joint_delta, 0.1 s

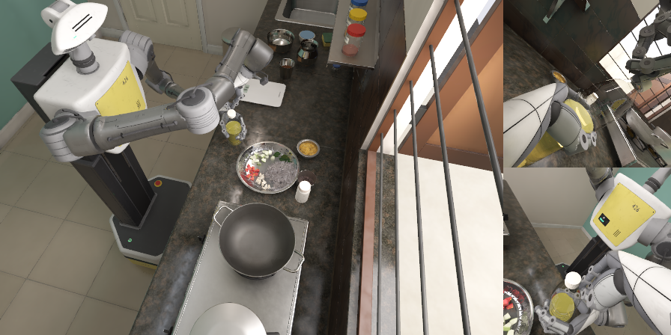R joints 105 4 -73 70 134 -108 -114, 454 178 248, -1 0 -100, -89 -46 1, 0, tips 19 50 130, 27 61 137, 6 48 132, -11 45 61. L joints -16 32 -21 138 34 -25 77, 462 143 118, 25 -96 -13, -97 -26 1, 37, tips 15 -29 132, 24 -97 138, 6 -68 135, -11 -83 131. Torso joints 743. Camera 731 -633 1094, -13 54 -83, 97 24 1

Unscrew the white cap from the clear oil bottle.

R456492559509450463538500t499494502i500500500m501504502r500500503 L500500500501499500500485t497478494i500507501m499508498r500504499
